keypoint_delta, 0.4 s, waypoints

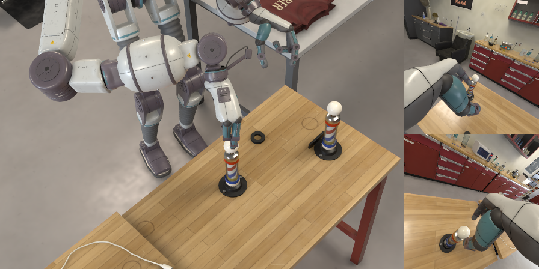R -2 1303 1087, -1 100 0, 16 0 -99, 39, tips 21 17 153, 21 98 155, 9 54 93. L 151 1252 1316, 1 71 -71, -100 0 -1, 39, tips 21 -17 153, 21 -99 155, 9 -54 92. Base. Camera 1565, -5 77 64, 100 6 0

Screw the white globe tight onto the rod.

R500508500497500494502500505t501505500i501495499m500500499 L500500500496500500505500500t500500500i500500500m500500499 B500500500
